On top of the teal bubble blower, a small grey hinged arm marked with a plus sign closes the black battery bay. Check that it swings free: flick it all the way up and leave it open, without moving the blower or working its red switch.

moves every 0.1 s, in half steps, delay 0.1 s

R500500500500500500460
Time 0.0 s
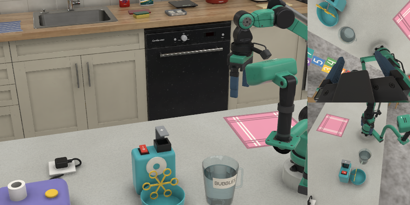C524 R551616527500600500551500586076

R493506501500498504460
R479512502504494511460
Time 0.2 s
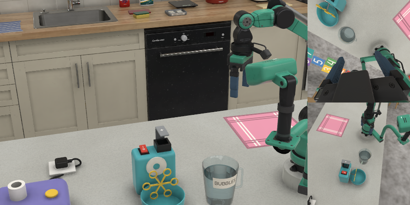C524 R551616527499600500550501587065

R467522505507490518460
R457532507506486525460
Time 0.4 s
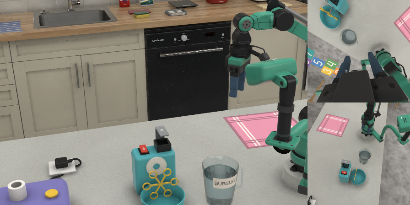C524 R547619528492600502547502588036

R453538507507484529464
R451540507509482530500
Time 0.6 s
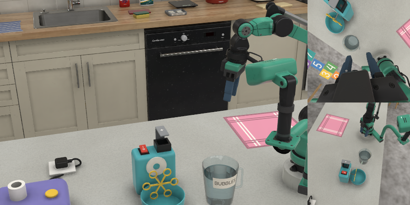C524 R542623529481598504541504591017

R453540507509482530500
R457538507509484530500
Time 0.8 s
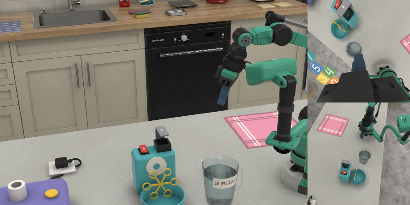C524 R537627529470595505534505594000

R458540505509484530500
R458540505507484529500
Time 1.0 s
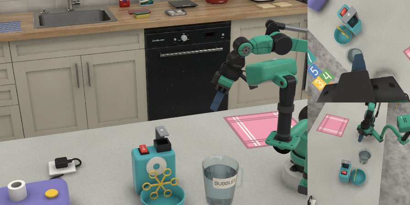C524 R532632530459591506528506596000

R458540505507484529500
R458540505509484528500
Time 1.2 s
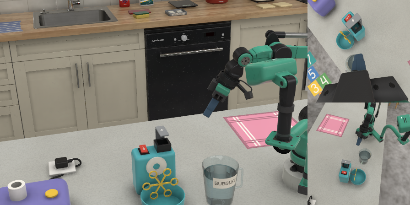C524 R527636531448585506521506598000

R461542504509484528500
R461542504509484530500
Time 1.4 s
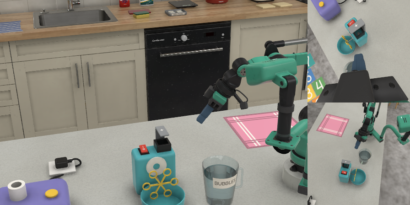C524 R523641531439579505514505599000

R462540503507484529500
R464538502508486527500
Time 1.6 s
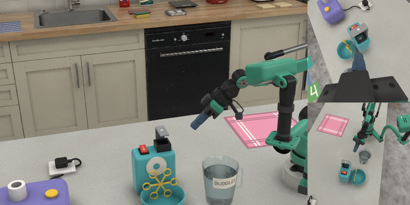C524 R518646532430571503507503600000

R471532500505488522500
R478524499503490517500
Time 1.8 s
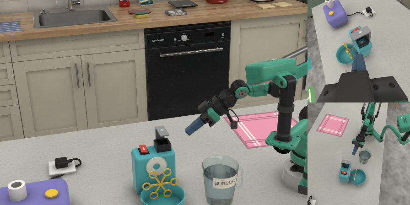C524 R515650532424565501503501600000

R487512501502494510500
R496504500
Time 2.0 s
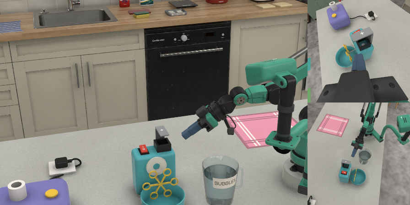C524 R513651532421562500500500600000

hold
hold
R497500501
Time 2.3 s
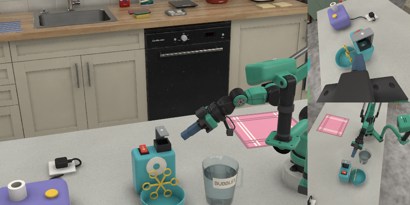C524 R513651532421561500500500600000

R487504501
R471508500
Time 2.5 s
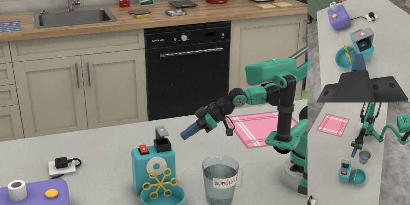C524 R512652532421562500500500600000

R461512500
R456514500
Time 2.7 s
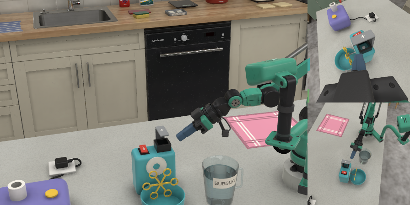C524 R508653532421562500500500600000

R465510500
R476504500
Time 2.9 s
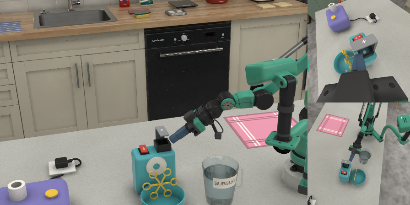C524 R504654532421562500500500600000

R490492498
R502478496
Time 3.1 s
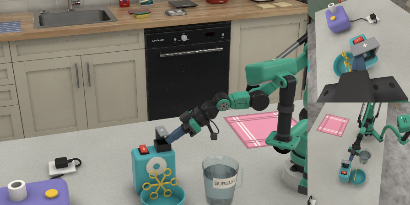C524 R502653532421562500500500600000

R503466499
R500460504
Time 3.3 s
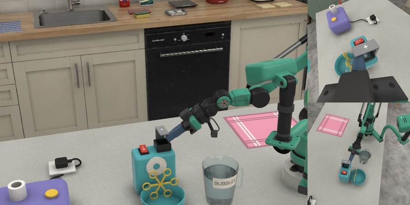C524 R503650531421562500500500600000

R496456514
R493458521
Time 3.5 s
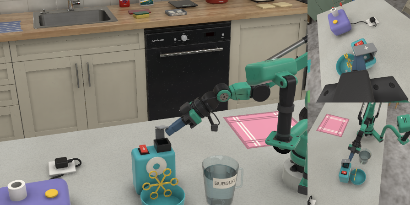C524 R502645533421562500500500600000

R487464529
R487472534
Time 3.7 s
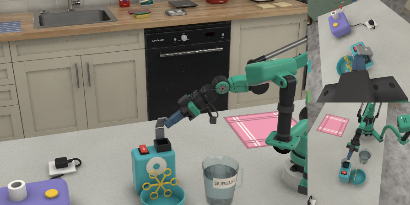C524 R501641536421562500500500600000

R489480535
R491488531
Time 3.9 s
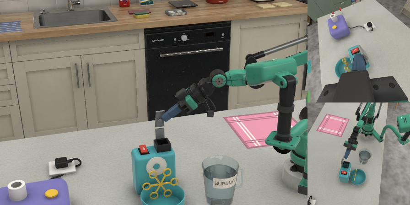C524 R500639540421562500500500600000

R491494525
R495498517
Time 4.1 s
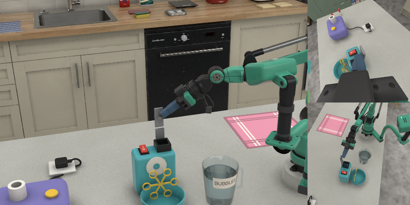C524 R499638542421562500500500600000

R504498506
R515496496
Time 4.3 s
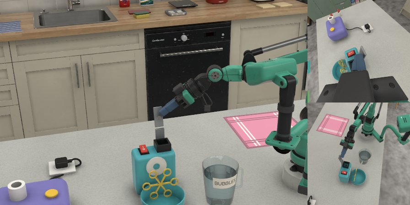C524 R499638543421562500500500600000

R526492485
R534490482
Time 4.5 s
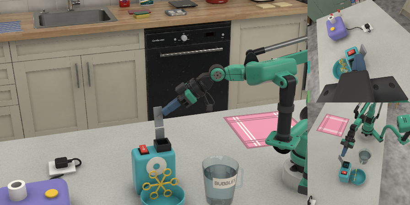C524 R502637542421562500500500600000

R523494488
R509498495
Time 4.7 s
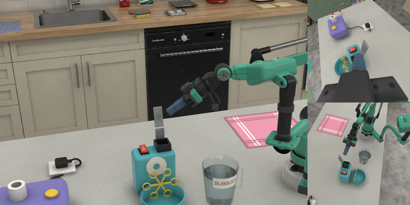C524 R505636540421561500500500600000

hold
hold
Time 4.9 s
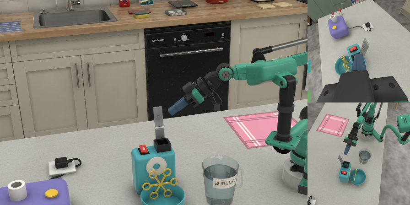C524 R505636540421561500500500600000

R513484501500500500540
R526466501500500500540
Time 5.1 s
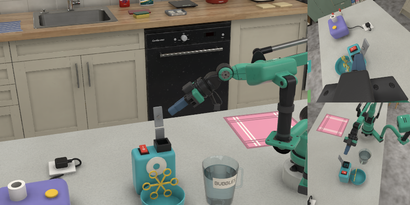C524 R506635540421562500500500600000

R538452499500500500540
R544444500500500500540
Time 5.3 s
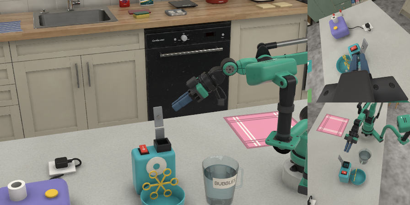C524 R510629540421562500500500600028

R544444500500500500540
R539452500500500500530
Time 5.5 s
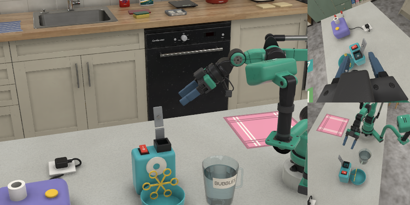C524 R515623540421562500500500600067

R530462500
R520476500
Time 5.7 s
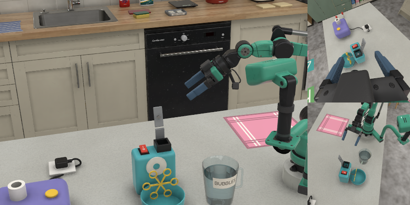C524 R519619540421562500500500600076

R509488500
hold
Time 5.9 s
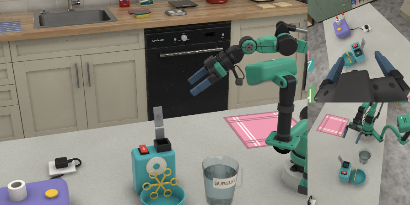C524 R520617540421562500500500600076

hold
hold
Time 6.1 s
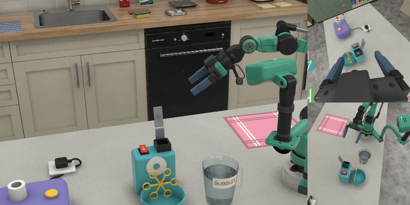C524 R520617540421562500500500600076

hold
hold
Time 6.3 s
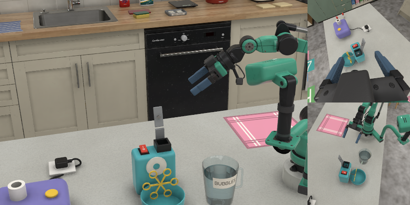C524 R520617540421562500500500600076

hold
hold
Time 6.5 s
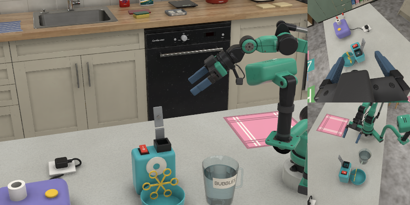C524 R520617540421562500500500600076

hold
hold
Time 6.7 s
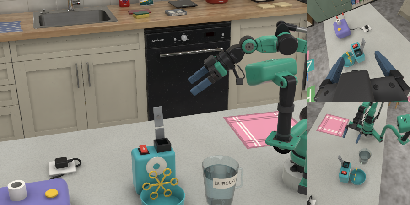C524 R520617540421562500500500600076

done
